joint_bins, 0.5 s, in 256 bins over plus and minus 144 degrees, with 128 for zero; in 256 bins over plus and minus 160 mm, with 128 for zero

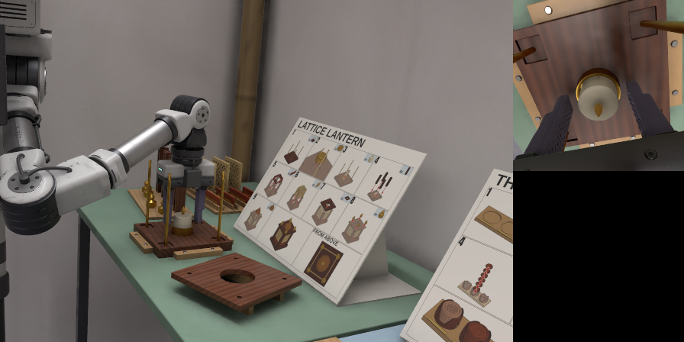R joints 118 61 -81 130 -107 114 -66, 456 -297 53, 0 1 -100, 95 -31 0, 58. Torso joints 626. Base. Camera -308 -1157 420, 74 64 -22, 67 -74 9

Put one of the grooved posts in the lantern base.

127 135 130 128 136 125 131 135 126 128 128 128
